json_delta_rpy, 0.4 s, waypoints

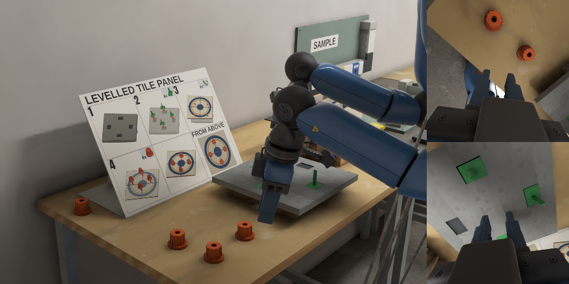R 357 -122 99, 9 6 -99, 51 85 10, 28. L 315 175 103, 20 -4 -98, 28 -96 10, 28. Base. Camera 55 1053 579, 37 -86 -34, -92 -39 0

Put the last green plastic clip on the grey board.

{"right": {"position": {"x": 43.6, "y": -107.8, "z": 7.6}, "rotation": {"roll": 3.3, "pitch": 3.7, "yaw": -23.3}, "grip": 0.22}, "left": {"position": {"x": 0.2, "y": -0.3, "z": -0.1}}}
